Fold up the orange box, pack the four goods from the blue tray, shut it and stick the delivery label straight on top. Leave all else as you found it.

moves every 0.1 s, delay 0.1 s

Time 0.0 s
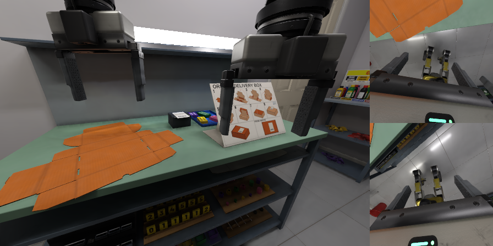C521 R531524295500600500600500497110e591485257 L464513310500600500600500497110e417480259 E502521

hold
E499509
E496530
E494550
E494556
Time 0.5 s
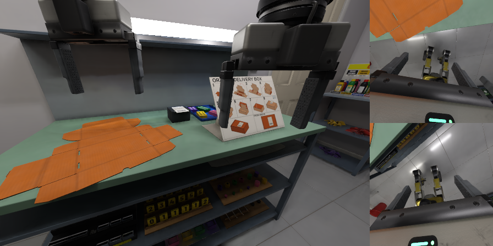C526 R531522295500600500600500498110e591482259 L463511309500600500600500498110e417477258 E501526

E495541
hold
hold
hold
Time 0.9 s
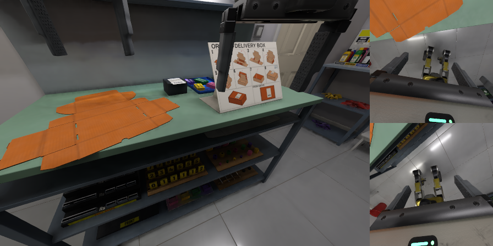C534 R529519296500600500600500500110e590479261 L461507309500600500600500500110e416474257 E500534

hold
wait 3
R500496500e500496500 L500496500e500496500
R500489500e500489500 L500489500e500489500
R500482500e500482500 L500482500e500482500
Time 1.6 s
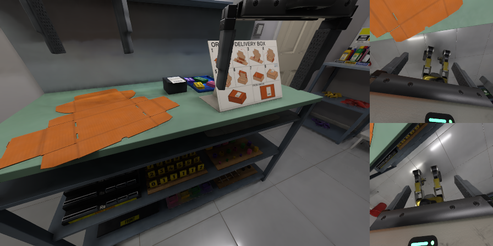C535 R529518296500600500600500500110e590478261 L461507309500600500600500500110e416473257 E500535

R500476500e499479500 L500476500e501479500
R500475500e499479500 L500475500e502479500
R500477500e499480500 L500477500e501480500
R500480500e500480500 L500480500e500480500
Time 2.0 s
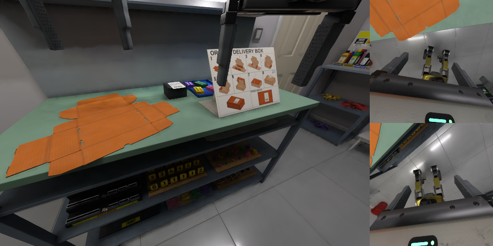C535 R529517296500600500600500500110e590478261 L461506309500600500600500500110e417474257 E500534

R500480500e500480500 L500480500e500480500
R500481500e500480500 L500481500e499480500
R500481500e500480500 L500481500e499480500
R500481500e500480500 L500481500e500480500
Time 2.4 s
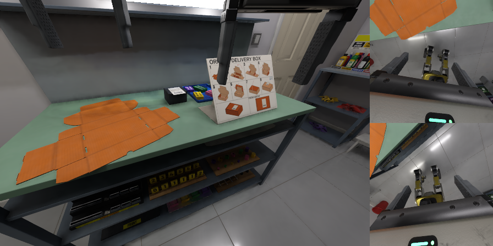C535 R529517296500600500600500500110e590477261 L461505309500600500600500500110e417472257 E500534

R500483500e501481500 L500483500e499481500
R500489500e502484500 L500489500e498483500
hold
hold
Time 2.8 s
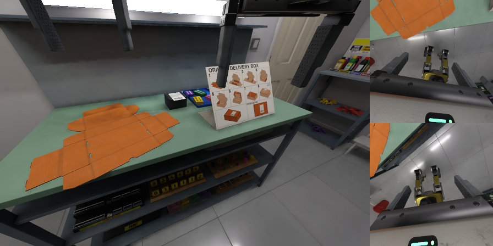C535 R529518296500600500600500500110e590479261 L461507309500600500600500500110e416474257 E500534

R500500500
hold
hold
B501500502
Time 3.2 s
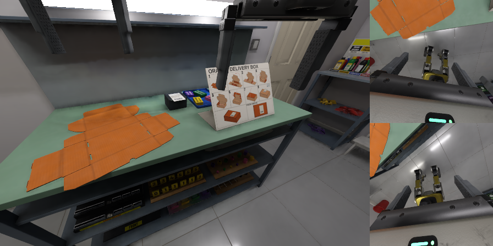C535 R529518296500600500600500500110e590479261 L461507309500600500600500500110e416474257 E500534

B503500509
B506500521
B509500533
R499500501 B513501545
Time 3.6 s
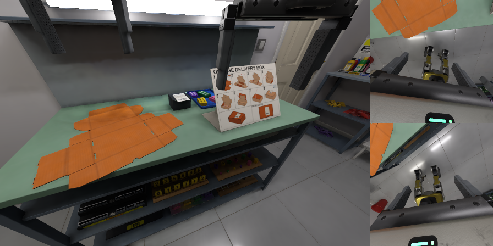C535 R529518296500600500600500500110e590479261 L461507309500600500600500500110e416474257 E500534

L499500500 B516501554
B518501562
B520501569
B521501573
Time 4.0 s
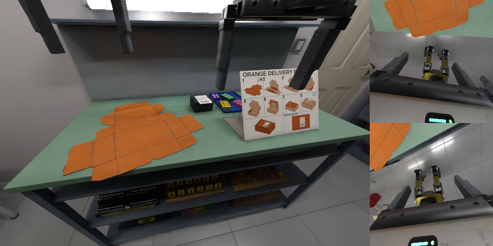C535 R529518296500600500600500500110e590479261 L461507309500600500600500500110e416474257 E500534

R499500500 B522501575
L499500500 B522502575
B521502574
B520502570
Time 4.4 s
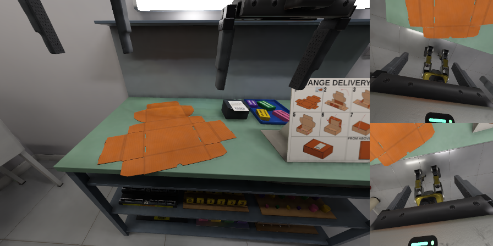C535 R529518296500600500600500500110e590479261 L461507309500600500600500500110e416474257 E500534

B518501563
L501500500 B516501555
B513500546
B510500535
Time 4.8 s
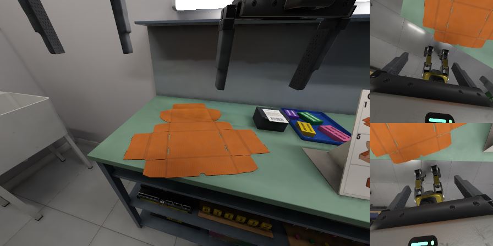C535 R529518296500600500600500500110e590479261 L461507309500600500600500500110e416474257 E500534

B507500523
B504500511
R501500500 L501500500
hold
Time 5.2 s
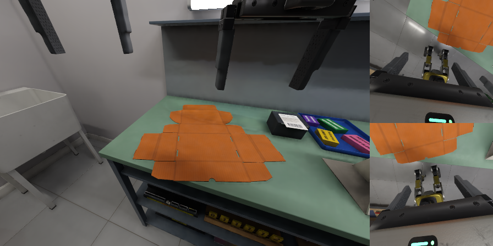C535 R529518296500600500600500500110e590479261 L461507309500600500600500500110e416474257 E500534

hold
R500500500
hold
hold
R524500512512509492464 L501509505499490501464e499504508
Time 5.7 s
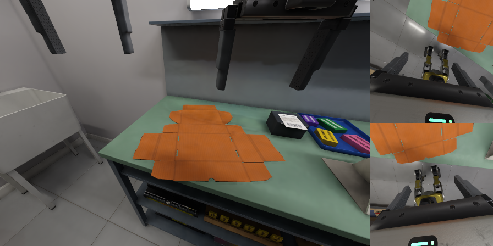C535 R529518296500600500600500500110e590479261 L461507309500600500600500500110e416474257 E500534

R548499523523518484460 L503518511499480502460e500508515
R555495525528522482464e517502480 L504521513499477502460e503506514
R554490524530522483500e517505485 L504521512499477502486e504505513
R551484522532521486500e519508487 L503522512499476502500e503506514
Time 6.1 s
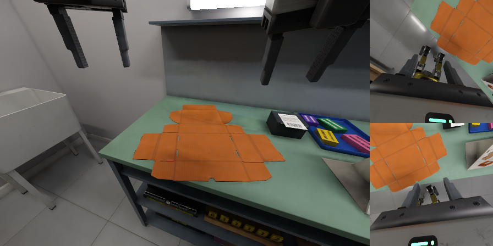C535 R551516307529590533593482467060e597479252 L462516314497600498595503532060e417476263 E500534

R548479519533520488500 L504523512499476502500
R544475515534519491500e517510488 L505524512499475503500
R540472511536518494500e517511490 L504525511500474503500e505506513
R535471509537517497500e517512492 L505526511500473502500
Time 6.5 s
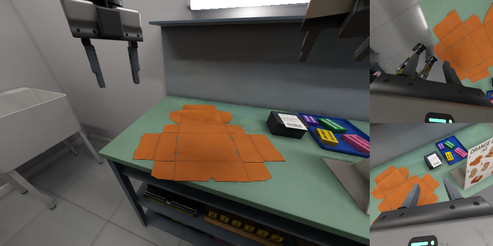C535 R571506313553559560576497435060e605483247 L464526319495600495575507565060e419479269 E500534

R529471506537515500500e516515497 L504527511500472502500e504508514
R525474504537513504500 L505528511501471503500e505509514
R521477504537511507500 L507530512502469503500e505511516
R516483505537509512500 L507533512502466503500e504514518
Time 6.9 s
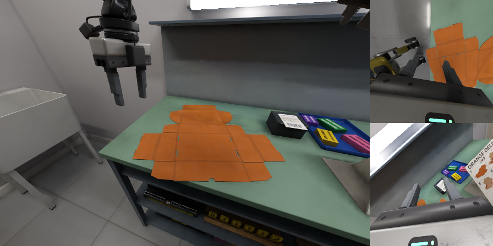C535 R582495316565524572561540431060e611489245 L467539324493600493539509592060e422483275 E500534

R512491509535507518500 L507535511502464503500e504516518
R509504516529506524500 L508535511503462503500e504517518
R507517522523505529500 L509535512503461503500e506516517
R504532528517505533500 L510535511504461502500e505516517
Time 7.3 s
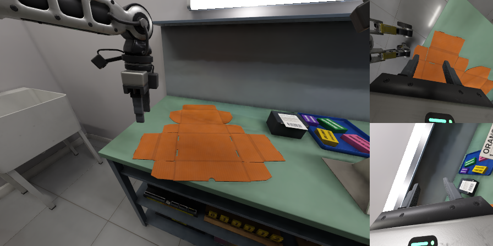C535 R587496322566515573532583454060e614494249 L470554330493599493483506598060e424490283 E500534

R502545532510507535500 L509533510504462502500e505514514
R498554531503508535500e497510522 L508529509504466501500e504515512
R495558527499509535500e496511521 L508525508503470500500
R493560522496511533500e496512521 L507521506503473500500
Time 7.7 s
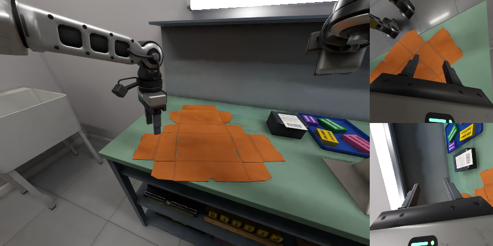C535 R586518335560543567479590461060e613499259 L474568333494600494436501577060e426496289 E500534

R490561517493513532500 L506519506503475500500e503509507
R487562512491514531500 L506518505503477499500e500512508
R485563509490516529500 L506518505502478499500e502509506
R483563504489518528500 L506517505502479499500e504508506
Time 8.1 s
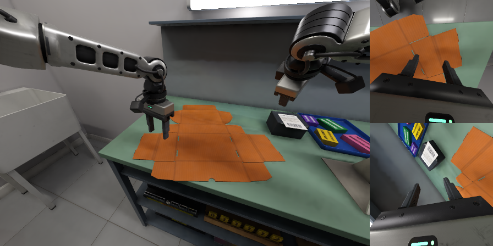C535 R582542341547572550438568460060e612504266 L477575336496600496415499553060e427499291 E500534

R481562500488520528500e497525520 L506516505502479499500e500512506
R478560496486522527500 L505515504502480499500e500511506
R476559494485523526500 L505515504502480499500
R475556491484525525500 L506515504502480499500
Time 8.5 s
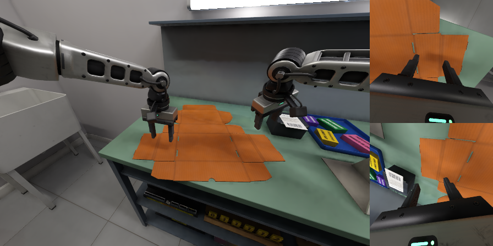C535 R571573340520596518405523480060e609517277 L479583338499600499402499520060e429504294 E500534

R476551490484524523500 L505514503501481499500
R485530493490515514500 L503508502501489499500e500506503
R495509498 L501503501
hold
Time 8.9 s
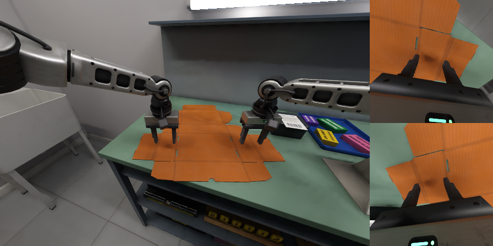C535 R565587337500600500400500502060e608524280 L481587339500600500400500502060e430507295 E500534

L500499499500500500500
R501500500500500500500
R500502499 L500502500
R499512499 L499513500
R499523500 L498524499e498514505
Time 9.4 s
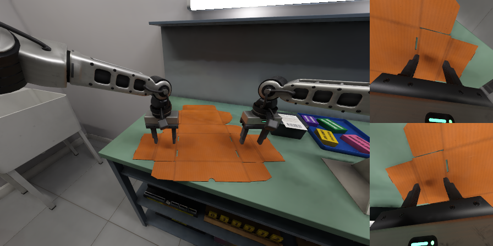C535 R565588337500600500400500502060e608525281 L481588339500600500400500502060e430508296 E500534

R499524500 L499524499e496518506
R499517500 L500516500e497514504
R499508500 L499507500
R497503499 L496504499
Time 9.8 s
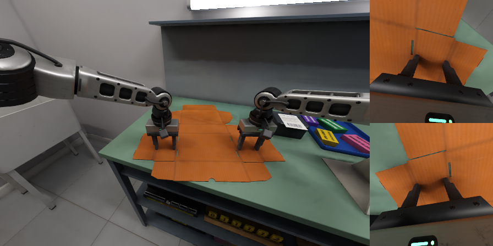C535 R564596337500600500400500502060e608527282 L480596339500600500400500502060e429513298 E500534

R486503496 L486504496
R475503493 L474504493
R469503491 L468504491
R469503492e487496510 L468504491e469506491
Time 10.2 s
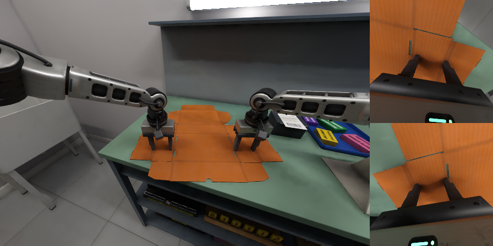C535 R557596336500600500400500502059e605527284 L474596337500600501400500502060e421511295 E500534

R469503492 L469504492e469508490
R471503492 L470504492
R481503495 L479504494
R491502497 L489503497
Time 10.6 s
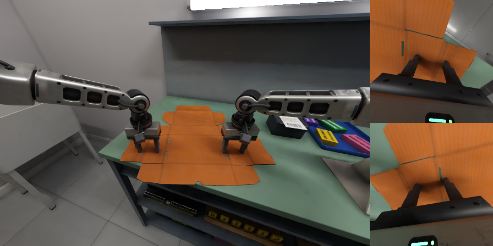C535 R545596333500600500400500502059e600526288 L462596334500600501400500502060e410513291 E500534

R497495499 L495496499
R499487503 L497489502
R503482518501499502500 L499483516500499498500
R505484532500499504500 L499484532500499497500
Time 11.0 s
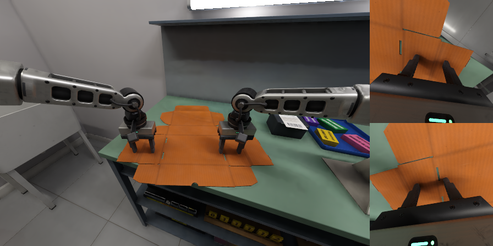C535 R544593332500600500400500502060e599524288 L460594333500600500400500502060e410512289 E500535

R506487540500500504500 L499487540500500496500
R505489541500500503500 L498489541500501496500
R504492541500500502500 L498492542
R503496542 L500496542500500499500
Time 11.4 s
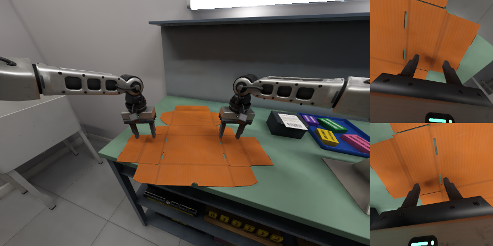C535 R546587350495600500400495501060e591526294 L459587352506600500400506502060e417517295 E500534

R502500539501500501500 L501500539
R501502536 L500502537
R501502527 L499502527
R501501513 L500501513
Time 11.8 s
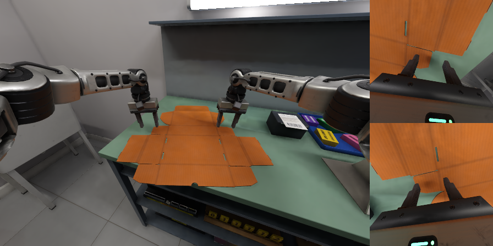C535 R547587367493600500400493501060e576529300 L459587368507600499400507502060e432525301 E500534

hold
hold
hold
hold
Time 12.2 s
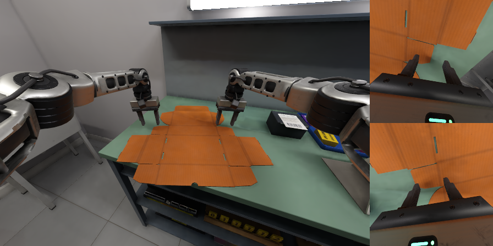C535 R547587368493600500400493501060e575529300 L459587370507600500400507502060e434526302 E500534

R508508501500501500500 L507508503
R515516503500502500500 L514516505
R516519503 L516519506500501500500
R512517502 L512516505
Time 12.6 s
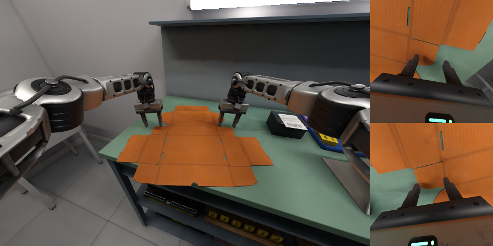C535 R552592369493600500400493503060e577532300 L464592371507600500400507502060e440531303 E500534

R506513501500501500500 L506513502
R502510500 L502510501
R500505500 L500505500
R499503500 L500504500
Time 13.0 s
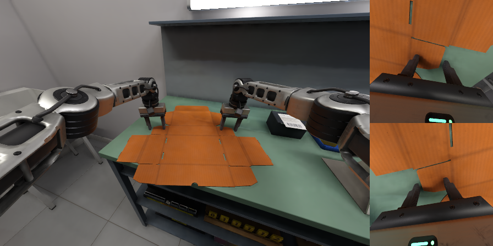C535 R554596370493600501400493503059e577535300 L466596372506600500400506502060e443534303 E500534

hold
hold
R495502500 L505502500
R492501500 L508500500500500499500
